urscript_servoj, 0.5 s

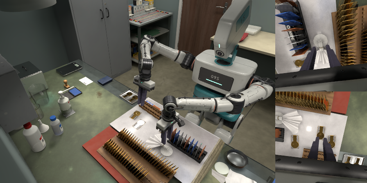R joints 132 53 -122 104 106 -81 44, 486 -291 179, 19 -2 -98, 0 -100 2, 15. L joints 98 -9 -95 41 100 -92 137, 559 -39 105, 0 1 -100, 100 -5 0, 36. Torso joints 251. Base. Camera 1140 313 942, -57 -55 -60, -68 73 -3
servoj([2.3124, 0.9264, -2.1333, 1.8102, 1.8463, -1.4055, 0.7652]) # right
rq_move(225) # right
servoj([1.7130, -0.1488, -1.6554, 0.7238, 1.7397, -1.6109, 2.3868]) # left
rq_move(183) # left
set_torso([0.251])
set_base([0.000, 0.000, 0.0000])

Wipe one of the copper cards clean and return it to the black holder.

servoj([1.5884, -0.1308, -1.6831, 0.7659, 1.6635, -1.5082, 2.4097]) # left
set_base([0.000, 0.000, -0.0001])
